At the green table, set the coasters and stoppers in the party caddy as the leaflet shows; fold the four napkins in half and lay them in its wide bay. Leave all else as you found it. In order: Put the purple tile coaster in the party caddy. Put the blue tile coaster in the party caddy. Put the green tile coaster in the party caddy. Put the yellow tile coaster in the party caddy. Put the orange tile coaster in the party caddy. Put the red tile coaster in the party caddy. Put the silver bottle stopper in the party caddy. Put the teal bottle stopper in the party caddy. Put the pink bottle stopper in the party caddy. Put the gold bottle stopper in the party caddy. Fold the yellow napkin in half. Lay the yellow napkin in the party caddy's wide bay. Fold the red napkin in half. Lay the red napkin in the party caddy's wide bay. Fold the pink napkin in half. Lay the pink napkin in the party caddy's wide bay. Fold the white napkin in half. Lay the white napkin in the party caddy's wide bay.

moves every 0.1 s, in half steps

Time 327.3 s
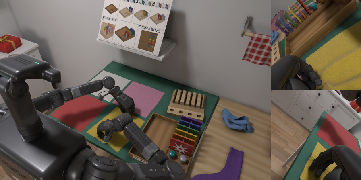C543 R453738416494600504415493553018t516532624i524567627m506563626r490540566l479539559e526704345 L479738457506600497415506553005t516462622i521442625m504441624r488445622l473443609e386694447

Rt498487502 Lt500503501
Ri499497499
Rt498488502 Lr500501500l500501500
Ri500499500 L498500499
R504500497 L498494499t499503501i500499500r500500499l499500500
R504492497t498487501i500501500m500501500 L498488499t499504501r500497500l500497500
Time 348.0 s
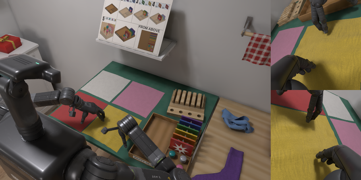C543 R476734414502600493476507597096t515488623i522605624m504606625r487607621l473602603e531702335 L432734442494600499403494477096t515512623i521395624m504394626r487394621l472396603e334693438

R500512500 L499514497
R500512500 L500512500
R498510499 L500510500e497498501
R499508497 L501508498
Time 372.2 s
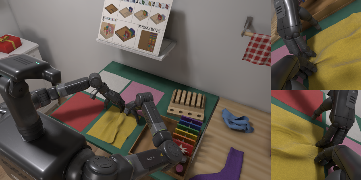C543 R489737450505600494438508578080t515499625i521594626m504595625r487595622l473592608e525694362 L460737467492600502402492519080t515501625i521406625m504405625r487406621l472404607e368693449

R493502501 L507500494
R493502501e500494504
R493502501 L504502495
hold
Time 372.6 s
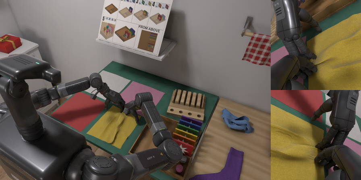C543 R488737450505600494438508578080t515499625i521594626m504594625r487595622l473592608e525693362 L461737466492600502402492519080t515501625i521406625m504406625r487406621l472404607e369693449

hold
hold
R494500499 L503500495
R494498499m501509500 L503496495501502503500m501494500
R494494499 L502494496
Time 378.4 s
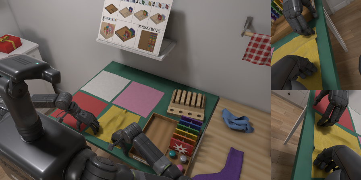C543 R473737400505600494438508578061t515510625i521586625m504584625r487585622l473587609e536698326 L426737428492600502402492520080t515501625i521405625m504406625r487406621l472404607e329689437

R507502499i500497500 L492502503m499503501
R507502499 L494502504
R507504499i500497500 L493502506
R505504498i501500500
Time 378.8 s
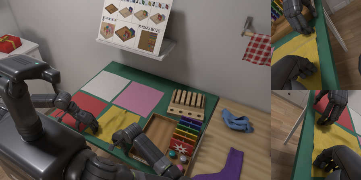C543 R474737400505600494438508578060t515510625i521583625m505586625r487585622l473587609e536697325 L425737429492600502402492520080t515501625i521405625m504405626r487406621l472404607e328688437

Ri500501500m499498501 L496504505m500504500
hold
Rm499497500
Lm499505500
hold
Rm500497500
R506500501 L497498501
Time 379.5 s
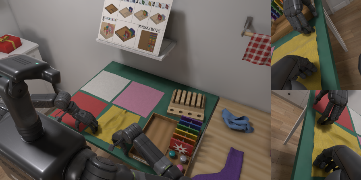C543 R474737400505600494438508578060t515510625i521584625m504586625r487585622l473587609e536697325 L425737429492600502402492520080t515501625i521405625m504405625r487406621l472404607e328688437

R504496500t500499500i500501500r500501500l500501500 L499494502m500505500
R502490501 L502490501
R494484504t500497500i500503500m499502500r500503500l500502500 L505484498m500499500
R483484508t500495500i500505500m500506500r500505500 L507486494m500497500
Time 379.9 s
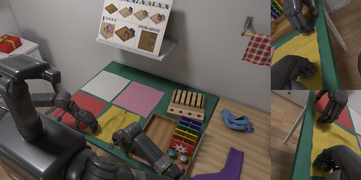C543 R474736400506600493438509578061t515508625i521585625m504584625r487586622l472589609e536697326 L425736429491600502402491520078t515501625i521405625m504410625r487406621l472404607e328687438

R473488510t500498500i500502500m500504500r500502500l500501500 L511490492m500496500
R470494512t500494500i500506500m500507500r500506500l500505498 L513494491
R472498513t500497500i500503500m500503500r500503500l500503499 L513498491
R480504510t500494500i500505500m500506500r500505500l500505498 L510504493
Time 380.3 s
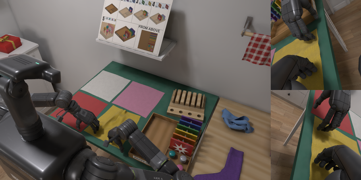C543 R468735402506600493438509578073t515503625i521591625m504591625r487592622l473592608e534699332 L427735427491600502402491520080t515501625i521405625m504406625r487406621l472404607e331689438

R487508505i500503500 L507508494
R493512501 L504512497
R496512500 L502512496
R499508502 L501508498
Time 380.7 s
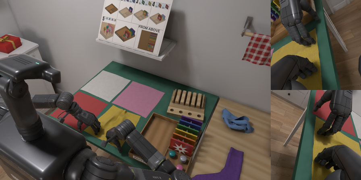C543 R466737403506600493438509578080t515499625i521594626m504595625r487595622l473594607e532701333 L428737427491600502402491520080t515501625i521405625m504406625r487406621l472404607e332691438

R499504502 L501504498
L503502499
R497502501 L504502497
R495502502 L504502495m501499501
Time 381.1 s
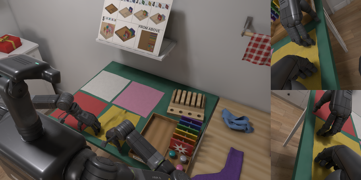C543 R466737404506600493438509578079t515499625i521594626m504593625r487595622l473594607e532702333 L428737427492600502402491520079t515501625i521406625m503407625r487406621l472404607e332691438

R495502502 L506502496
R495502502m500504501 L506502496m501497501
R495502502 L505502494
R495502502m501506501 L505502494m501494500
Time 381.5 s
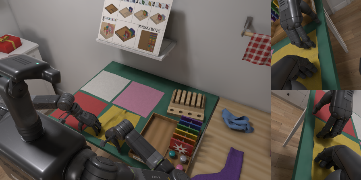C543 R465737404506600494438508578078t515499625i521594626m503590625r487595622l473594607e531702334 L429737426492600503402491519078t515501625i521406625m504409625r487406621l472404607e333692438

R495502502m501507500 L507502494i500499500m501493500
R492502503m501508500 L507502494
R492502503m501508500 L507502494m501492500
R494502504m501508500 L507502494
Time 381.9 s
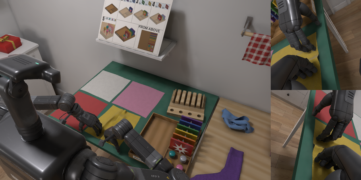C543 R463737405505600494438508578080t515499625i521594626m504593625r487595622l473594607e530703336 L430737425492600502402491520078t515501625i521407626m504407625r487406621l472404607e334693438

R495502502e500498509 L507502494m500493500
R495502502m501507500 L507502494
R494502504 L507502494
R494502504 L506502496i500498500m500494501
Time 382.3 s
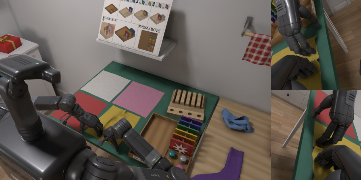C543 R462737406505600494438508578080t515499625i521594625m505595625r487595622l473594607e530703337 L432737424492600502402491520079t515501625i521407626m504405625r487406621l472404607e336694438

R494502504 L508502497
R495502502m500506501 L509502495
R495502502 L509502495
R495502502 L507502494m500493500
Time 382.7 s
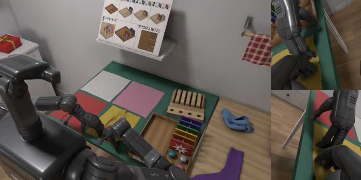C543 R461737406505600494438508578081t515499625i521594625m504595626r487595622l473594607e529703338 L433737424492600503402492520080t515501625i521405626m504406626r487406621l472404607e337695439

R494504504 L506502496i500501500m500493500
R494504504 L506502496
R495504502m500506500 L506502496
R495504502 L507502494
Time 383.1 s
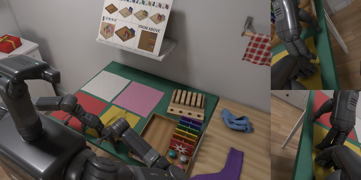C543 R460737407505600494438508578080t515499625i521594625m504593626r487595622l473594607e529703339 L434737423492600502402491519079t515501625i521406626m504407626r487406621l472404607e338695439

R495504502 Lm501492500
Rm501509499 Lm501491499
hold
Rm501510499 Lm501490499
hold
R496502503m502511499 Lm502489499
Lm502489498
R496498503 L506498496
R497494501m501512498 L504494495m502488498
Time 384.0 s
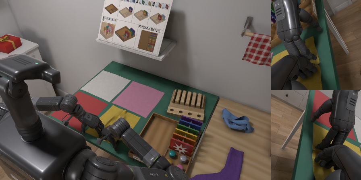C543 R460737407505600494439508579080t515499625i521594625m504593626r487595622l473594607e529704339 L434737423492600502402492519079t515501625i521406626m504407625r487406621l472404607e338695439

R497490501 L504488497
R501484498 L501484498
R502480496t500501500m501503499 L497480501m501498499
R505480494t500503500i500498500m501500500r500496500l500499501 L496480505t500497500i500501500m500501500r500503500l501503501
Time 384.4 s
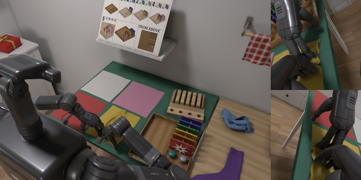C543 R461735407505600493439508578083t515499625i521594625m504600625r487595622l473594607e530703339 L433735424492600502402492519082t515501625i521406626m504400625r487406621l472404607e337694439

R510480493500496500500t500513501i500493501m500495501 L496480514502504501500t500487501i500506501m500506501
R511482496502492501500t500501500i500499500r500499500l500501500 L502480525500506500500t500499500i500501500r500501500l500501501
R507482499502488501500t500500499i500499500m500495500r500499500l500499500 L509478533499508497500t500500499i500502499m500505500r500501500l500501501
R504484502502486501500m500496499l500499500 L518478542499508497500i500500499m500504500r500501500
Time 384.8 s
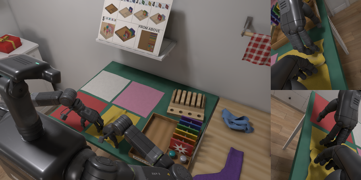C543 R462732406505600494436507576073t515505625i521591626m504596626r487592622l472594607e531700339 L433732427492600502403492522072t515495625i521409626m504405626r487408621l472406607e338691441

R503484504502486501500t500501500i500497500m500496500r500497500l500498501 L523480544499510497500t500496500m500501500r500503500l500503501
R497486505503486504500m500495500 L532484546499512497500t501479499i500510500m500506499
R492488507503486504500t500509500m500498500r500497500l499500500 L540488547500512496500t500497500i500504500m500504500r500504500l500502501
R486494511503486504500t500501500m500498500 L550492548500514496500m500505500
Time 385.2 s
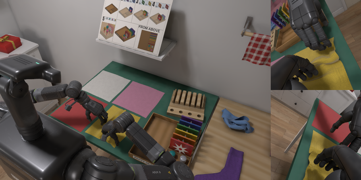C543 R462728407504600497427505568068t515506625i521589626m504590625r487589622l473590609e532698341 L440728438495600502405495530055t516484624i521416625m504411625r487411621l473412609e344691445

R482498514503486504500t500503500i500497500m500495500r500496500l500497500 L557496549499516497500t499507500i500499500m500504500r500504500l499499499
R480500515503488504500 L561498549499516497500t500502500i500501500
R477500516503488504500t500503500i500497500m500495500r500496500l500497500 L564498548498516495500t500498500i500503500r500503500l500501500
R477500516503488504500i500496500m500497500l500498500 L562498547500516496500t500496500i500502500r500502500l500503500
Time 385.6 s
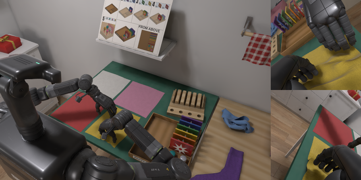C543 R458728411501600499421502561061t515509625i521586626m504585625r487585622l473587609e530699345 L452727448498600501409497541060t515491624i521416625m504415625r488415621l472411609e358692448

R478500514504488502500t500508500r500497500l500497500 L560500546499514497500t501487499i500506500m500503500r500503500l500505500
R478502514502490501500t500501500i500500499m500498500 L556502540499512497500t500499500i500501500m499500500
R480504515501492503500t500502500i500499500r500498500l500498500 L552506531499510497500t500491499i500507500m500504500r500503500l500502500
R480506515501494503500t501510498i500493499m500495499 L546508524502506496500t499504500i500501500
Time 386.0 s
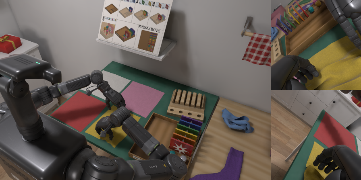C543 R453729414500600500417500555055t515513625i521583625m504582625r487582622l473583609e527700350 L464728457499600500413500549051t515484624i521420625m504417625r488418621l472416609e372691450

R482508514502496501500t500501500i500498500m500498500r500498500l500499500 L542510520502504496500t500502500m500502500r500502500l500502500
R483508512502496501500t500503500i500498500m500498500l500499500 L537510515501504498500m500502500l500501500
R486506511t499496500 L533510513l500501500
R488504507501498503500 L526506510501502498500
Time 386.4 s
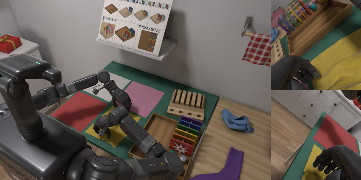C543 R450731417499600500415499553048t515517624i521580625m504580625r487580622l473582609e525701353 L472731461500600500415501552050t515486624i521421625m504420625r488420621l472418609e382691450

R491502505 L517504506
hold
L500498500500500500500
hold
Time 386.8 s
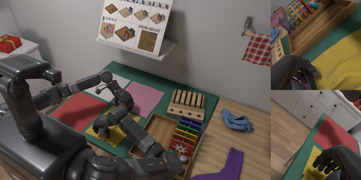C543 R449732418498600501415498553050t515515624i521579625m504579625r487580622l473582609e524702353 L475732462501600500415501552050t515486624i521421625m504420625r488420621l472418609e384691449

L501498498
Rt500501500r500499500l500499500 Lt500499500r500501500l500501500
R498502499t500500501i500499500 L500502500i500501500m500501500
R496508498t500502500i500498500m500498500r500498500l500498500 L499506502t500498500i500502500m500502500r500502500l500502500
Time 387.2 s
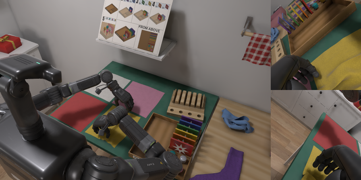C543 R449732418498600501415498553049t515515624i521579625m504579625r487579622l473581609e524702353 L475732462501600500415501552049t515485624i521421625m504421625r488420621l472419609e384691449

R494514499502500501500t501506500i500497500l500498500 L501514503t500493500i500504500r500502500
R491518500t500502500i500498500r500498500l500498500 L503518504499500497500t500498500i500502500m500502500r500502500l500502500
R491518500t500504500i500497500m500499500 L503518504t500495500i500503500
R494516499t500499500i500499500m500499500 L501516503t500502500i501500500
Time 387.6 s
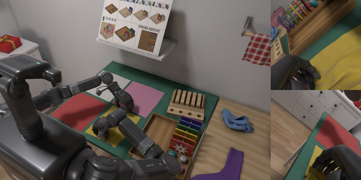C543 R448736418498600501415497553043t515519624i521576625m504577625r487577622l472579609e523704352 L475736463502600499415502552042t515481624i521424625m504423625r488423622l472421609e385692448

R496512498 L500512500i501500500
R499510497t500498500i500501500 L499510497i500499500
R499506497 L499506497
R499504497
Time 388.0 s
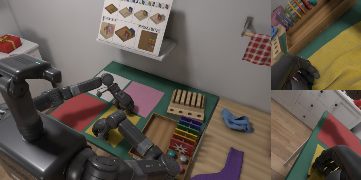C543 R447738418498600502415497553044t515518624i521576625m504577625r487577622l472579609e522705352 L475738463502600499415502552044t515483624i521424625m504423625r488423622l472421609e385693448

L500500500
hold
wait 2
Rt501503500i500498500r500495500l500495500 Lt500497500i500502500r500505500l500504500
R500502500501500503500t501511498i500494499m500497499r500494500l500494500 Lt500489499i500506500m500503500r500506500l500506500
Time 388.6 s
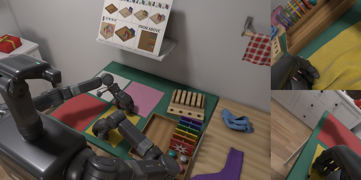C543 R447738418498600501415498553043t515518624i521575625m504577625r487575622l472576609e522705352 L475738463502600499415502552043t516482624i521425625m504423625r488425622l472423609e386693448

Rt502519496i500490498m500495499 Lt501481496i500510498m500505499
Rt502523495i500490498m500494499r500497500 Lt501478495i500511498m500506499r500503500l500503500
R499500497t501517496i500492499m500495499r500497500l500497500 Lt501483496i500509498m500507499r500504500l500504500
Rt501510498i500494499m500494499r500495500l500495500 Li500507499m500506499r500505500l500505500
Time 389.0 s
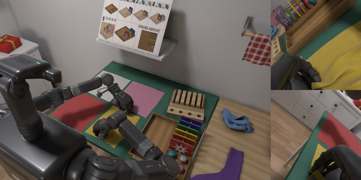C543 R447738418497600502415497553012t517540620i521564623m504570624r487570622l472572609e522705351 L476739463502600499415502552012t516461620i521436624m504431624r488431622l472429609e386693448

Rt500506499i500495499m500494499r500495500l500494500 L499496497499500497500t500494499i500506499m500506499r500505500l500505500
R498498499502500501500i500495499m500495500r500495500l500495500 L498498499t501494499i499506499m500505500r500505500l501505500
Rt500504499i500495499m500496500r500496500l500496500 Li499505499m500504500r500504500l501504500
Ri500496500m500497500r500496500l500496500 Lt501496499i500504499m500504500r500504500l500504500
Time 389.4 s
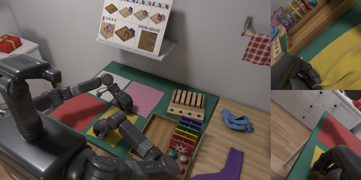C543 R447738418497600502415496552002t517544619i521559622m504564623r487564622l472566609e522705351 L476738463503600499415504552003t516456620i521440623m504436624r488436622l473434609e385693448

R501498498501500503500t500504499i500496500m500497500r500497500 Lt501496499i500505499r500504500l500504500
Rm500497500r500497500l500497500 L498500499498500499500t501495499i500506499m500503500
Rt500506499i500495499m500497500r500497500l500497500 Lt501494498i500507499m500503500r500503500l500502500
Rm500497500r500497500l500497500 Lm500503499l500502500
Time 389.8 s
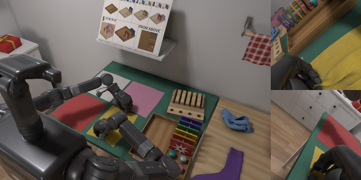C543 R447738418495600503415495552000t516545620i521558624m504561623r487560622l472562609e522705350 L476738463504600498415505552001t516456620i521441624m504438624r488440622l472438609e385693448

Rt500504499 Lt500495498m500503499r500502500l500502500
Rt500501500i500496499r500497500l501497500 Lt500499500i499504499m500502500r500502500l500502500
Rt499497502i500497500m500500501 Lt500502501i499503499m500501500l500502500
Rt499495502i500499500 Lt500504502i500502500m500501500
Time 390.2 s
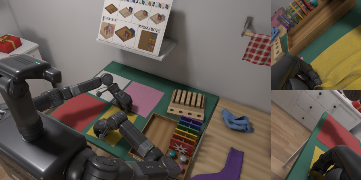C543 R447738418495600503415495552001t516543622i521557624m504559624r487557622l473559609e522705350 L476738463504600498415505552003t516459621i521441624m504439624r488443622l472441609e385693448

Rt499495502r500499500l500499500 Lt500504502i500501500r500501500
Rr500498500l500499500 Lt500504502i500500501m500500501l500501500
Rt500497501i500501501 Lr500501500
Rt500497501l500499500 L499498497r500501500l500501500
Rt500496501 Lr500502500l500502500
Lm500501500
Rt499500500i500499500m500499500 Lr500501500l500501500
R499498497t500502500i500498500 L499498497t500502501r500498500l500498500
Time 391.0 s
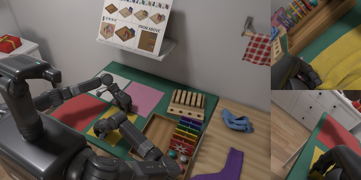C543 R447738418495600503415495552004t516539623i521558625m504559625r487555622l473557609e522705350 L475738463504600498415504552006t515463623i521442625m504440625r488445622l472444609e385693448

Rt501507498i499495499m500498500 Lr500498500
R501496498t502514495i499492497m500496499l500499500 L499496497t501495498i500503499m500502499r500501500l500501500
Rt501515494i499491496m500495498r500498500 Lt502486495i500508497m500504498
R498496499502500501500l500498500 Lt502481492i500510496m500505498
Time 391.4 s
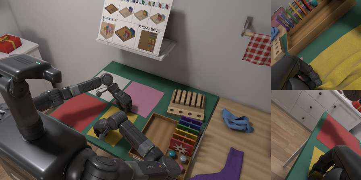C543 R447738418495600503415495552000t516543622i521556625m504557624r487554622l472556609e523705350 L475738463504600498415504552003t516460623i521443625m504442624r488445622l472443609e385693448

R498498499 L500498500t502484494
hold
Rm500496499
L498500499
Rt502514494 Li499511496r500501500
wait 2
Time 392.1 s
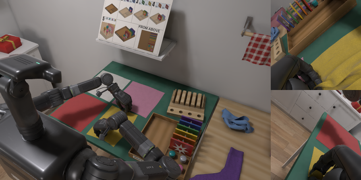C543 R447738418495600503415494552000t516543622i521556625m504556625r487553622l472555609e523705350 L476738463504600498415505552000t516457622i521442625m504442624r488447622l472444609e385693448

Ri500490496 Lt502486494
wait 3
R499494497 L498498499
R499492497 L498494499e496492505
R500488500 L498490499
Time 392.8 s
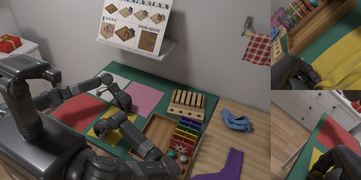C543 R447737418495600503415494552000t516543622i521556625m504556624r487553622l472555609e523705350 L475737463503600498415504552000t516457622i521442625m504442624r488447622l472444609e385693448

R500484500498500499500r500499500 L500482500
R499478497t501514494 L500478500
R499476497499500497500 L500476500502500501500
R499476497l500499500 L499476497
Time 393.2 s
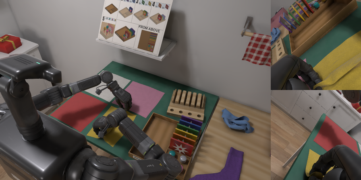C543 R447733418496600502415496552000t516544622i521557625m504555624r487552622l472555609e523704352 L475733463503600498415504552000t516457622i521442625m504442625r488447622l472444609e385691449

R499476497 L500474496
R499474497 L501472498
R500472496499500497500 L501470498
R498468495 L502466496502500501500
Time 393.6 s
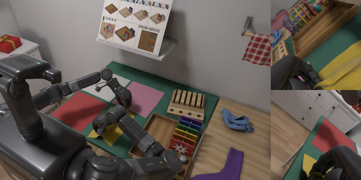C543 R447728418497600502415497553000t516544622i521557625m504555624r487552622l472554609e524702354 L476728463503600498415503552000t516457622i521442625m504442625r488447622l472444609e385689450

R498464495 L501464494
R501462494 L501462494501500503500
R502460492498500499500 L501460494
R502460492 L501460494
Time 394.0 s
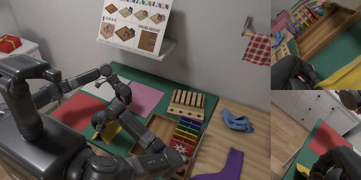C543 R448720417498600501415497553000t516544622i521557625m504555624r487552622l472554609e525698356 L476720462502600499415502552000t516457622i521442625m504442625r488447622l472444609e385686452

R499460493 L501460494
R499458493 L501458494502500501500
R500456491499500497500 L502456492
R502458492 L501458494501500503500
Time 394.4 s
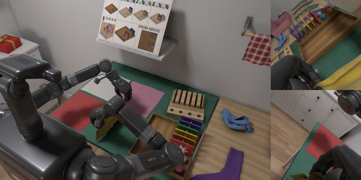C543 R448712415499600501415499553000t516544622i521557625m504555624r487552622l472554609e526695359 L476712461501600500415501552000t516457622i521442625m504442625r488447622l472444609e386683453

R502460492 L501458494
R500460491 L501460494
R500460491498500499500 L502458492
R499462493 L501462494502500501500
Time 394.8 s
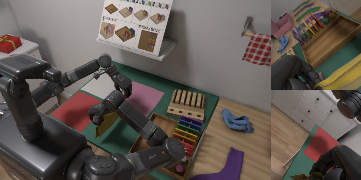C543 R448704414499600500415499553000t516544622i521557625m504555624r487552622l472554609e527690362 L476704460500600500415500552000t516457622i521442625m504442625r488447622l472444609e387679454

R501468494499500497500 L501468494
R500476496 L500476496
R500484496 L500484496m500505498
R499492497
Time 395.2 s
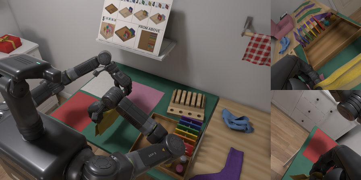C543 R448700413500600500415500553000t516544622i521557625m504555624r487552622l472554609e527687365 L477700460500600501415500552000t516457622i521442625m504442625r488447622l472444609e388677455

L499496497l500501500
hold
hold
hold
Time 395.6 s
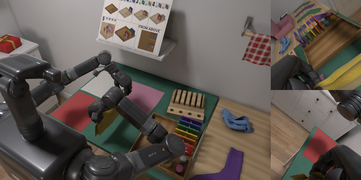C543 R448700413500600500415500553000t516544622i521557625m504555624r487552622l472554609e527687365 L477700460500600501415500552000t516457622i521442625m504442625r488447622l472445609e388676455

hold
L498498499
hold
hold
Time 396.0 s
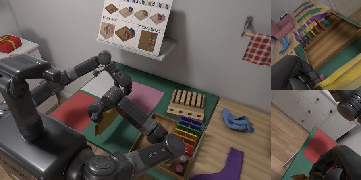C543 R448700413500600500415500553000t516544622i521557625m504555624r487552622l472554609e527687365 L476700460500600501415500552000t516457622i521442625m504442625r488447622l472445609e388676455

hold
hold
hold
L499496497
R502492496 L502492496e499490502
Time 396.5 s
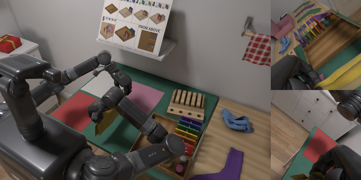C543 R448700413500600500415500553000t516544622i521557625m504555624r487552622l472554609e527687365 L476700460500600500415500552000t516457622i521442625m504442625r488447622l472445609e388676455

R507486494499498497500 L504486497498498499500
R511480492 L506478496499496497500
R512478493497498496500 L507476494497496496500
R512478493 L507476494497496496500
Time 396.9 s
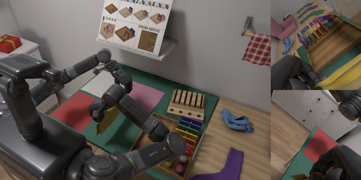C543 R451696412502600499414503551000t516544622i521557625m504555624r487552622l472554609e528685365 L478696459502600499414502550000t516457622i521442625m504442625r488447622l472445609e388674455

R509482495499498497500 L506482496499496497500
L504488497
hold
hold
